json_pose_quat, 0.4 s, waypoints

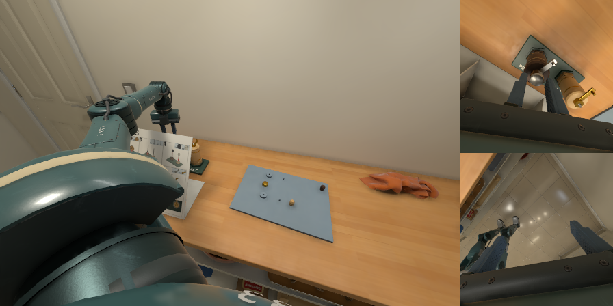R 390 -546 1254, 0 0 -100, 0 -100 0, 110. L 345 743 1037, 0 0 -100, 81 -59 0, 31. Base. Head 47 37. Camera 89 64 1440, 55 58 -60, 73 -68 0
{"right": {"position": [0.390, -0.546, 1.254], "rotation": [0.000, 1.000, 0.000, 0.000], "gripper": 0.110}, "left": {"position": [0.345, 0.743, 1.037], "rotation": [0.000, 0.890, 0.455, -0.003], "gripper": 0.031}, "base": [0.000, 0.000, 0.000], "head": [0.819, 0.645]}

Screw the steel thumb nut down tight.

{"right": {"position": [0.390, -0.545, 1.253]}, "left": {"rotation": [0.001, 0.891, 0.454, -0.002], "gripper": 0.023}, "head": [0.804, 0.640]}
